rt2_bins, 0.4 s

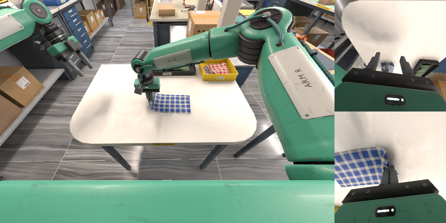R 571 88 19, -1 -5 -100, 3 100 -5, 3. L 615 368 169, -13 -37 -92, 98 -16 -7, 59. Base. Head 0 52. Camera 131 3 489, 61 0 -79, 0 -100 0

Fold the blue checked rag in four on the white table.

0 128 121 152 135 128 128 255 128 128 128 128 128 128 118 128 128 128 128 128
